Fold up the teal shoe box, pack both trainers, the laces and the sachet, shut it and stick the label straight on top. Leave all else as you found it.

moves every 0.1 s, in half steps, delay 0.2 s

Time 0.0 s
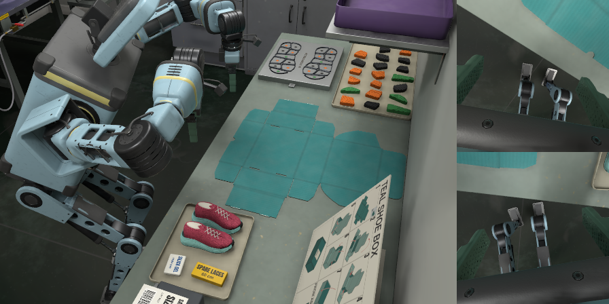C541 R473689499501600500497500400110e451646426 L500698576500600500497500400110e462655643

hold
R500494500e506510502 L500494500e504508501
R500482500e516522503 L500482500e507516498
R500470500e519520508 L500468500e507510496
R500458500501500498500e516510511 L500456500501500498500e507502492
R500454500e513502512 L498454499e505498491
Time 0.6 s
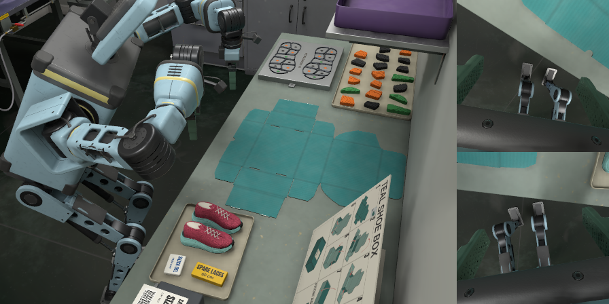C541 R473685499501600500497500400110e454649427 L500694576500600500497500400110e463656642

R498458499e509494511 L500460500e503490490
R500466500e506488508 L500466500e502484494
R502466501e505486510 L500464500e500482494
R500464500e504482509 L500462500e500480492
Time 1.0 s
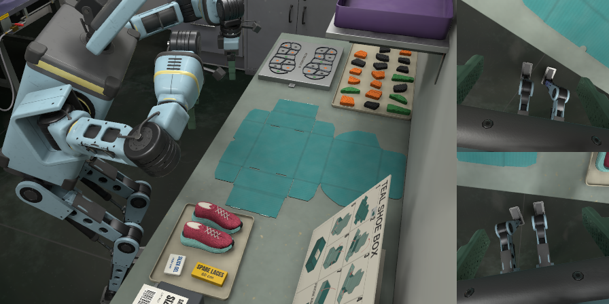C541 R473676499502600501497501400110e456648429 L500684577501600500497500400110e464654640

R498462499e502480509 L500464500e498480493
R499460502e502480509 L500462500e498480491
R500458500e501478511 L500456500e499478489
R500466500e502484509 L500466500e499484489
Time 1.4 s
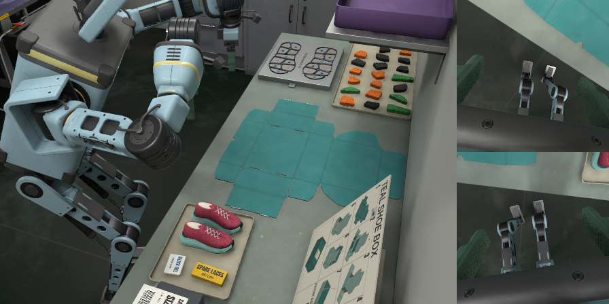C541 R472667499502600501497501400110e456644431 L500675576501600500497500400110e463650638

R502476501e501492511 L500478500e499494489
R502486501e496488505 L502488499e495496490
R502498501499500502500 L502500501499500502500e495500494
Le498504499
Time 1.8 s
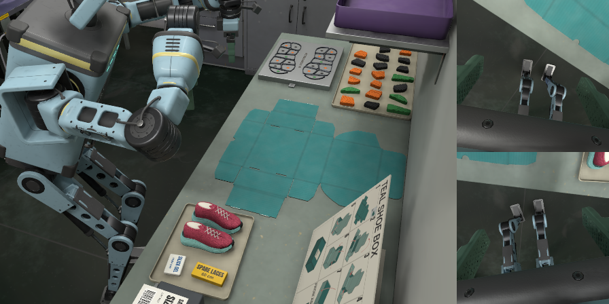C541 R473661499502600501497501400110e456641432 L500670576501600500497500400110e463647636

hold
hold
R498496499
hold
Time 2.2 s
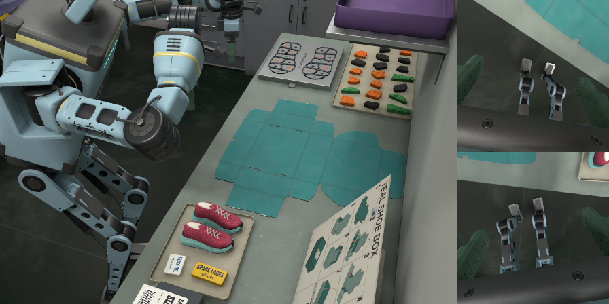C541 R473662499500600500497500400110e456641432 L500670577500600500497500400110e463648636

B500503497
B500508493
B500513489
B500517485
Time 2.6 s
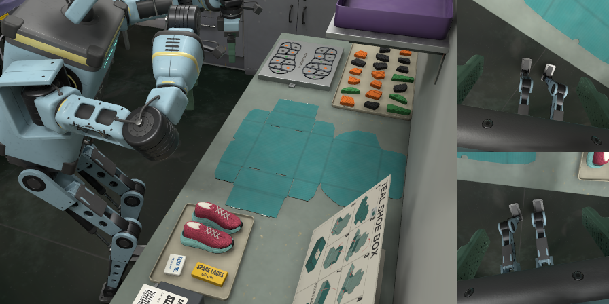C541 R472662499501600501496501400110e455641433 L501670576500600500496500400110e464648637

B499521481
B499525478
B500528475
B500531473
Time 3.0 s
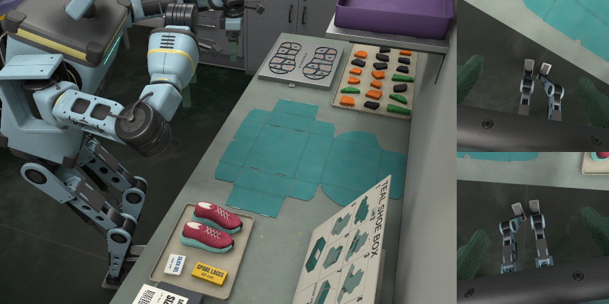C541 R470661503501600500490501400110e449641437 L503670578500600500491500400110e469648640

B500533471
B500534469
B500536468
B500537467
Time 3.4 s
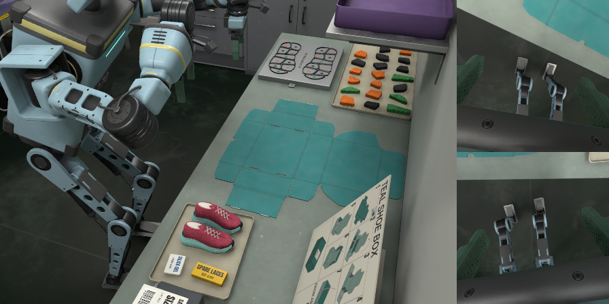C541 R467661509501600500482500402110e440641445 L506670581500600500482500402110e479648645

B500537467
B500536468
B500535469
B500533471
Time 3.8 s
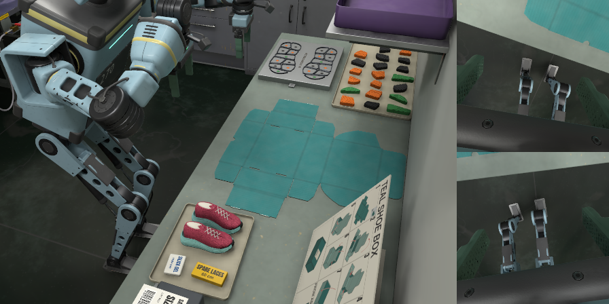C541 R464661516501600500472500404110e431641455 L511670584500600500472500404110e490648650

B500530473
B500528475
B500525477
B500522481
